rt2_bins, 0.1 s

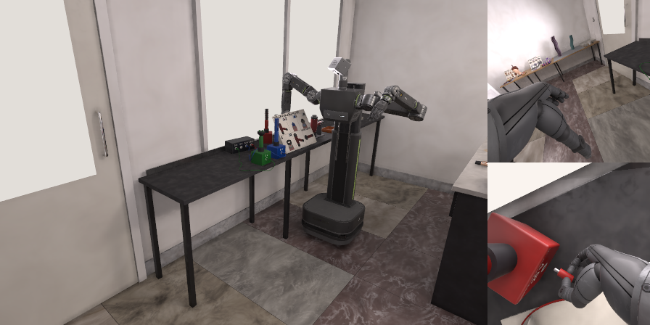R 155 -489 53, 81 23 -54, -45 -36 -82, 2, tips 15 29 90, 16 49 91, 6 38 52, -9 36 47, -18 35 43. L 378 350 351, 17 -30 -94, -98 -12 -14, 81, tips 13 10 103, 18 -89 104, 3 -90 105, -11 -90 102, -24 -88 86. Base. Camera 2250 989 743, -70 -63 -34, -66 75 -1

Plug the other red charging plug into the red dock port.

0 131 128 126 127 128 127 255 128 128 128 128 128 128 128 128 128 128 128 128 128 128 128 128 128 128 128 128 128 0 128 128 128 128 128 128 128 128 128 128 128 128 128 128 128 128 128 128
